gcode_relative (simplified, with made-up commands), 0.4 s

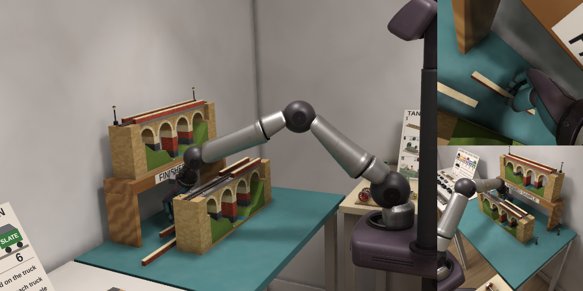R 705 193 32, -17 1 -99, 98 -6 -17, 7, tips 15 36 124, 23 57 125, 6 57 126, -10 41 57, -21 41 51. Camera -161 1477 643, 46 -86 -23, -88 -46 -6

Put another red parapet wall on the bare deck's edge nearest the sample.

G91 G1 X-28.9 Y1.1 Z71.0 A-0.3 B-4.1 C0.0 S0.0
M100 (little) -0.5 1.2 -1.0
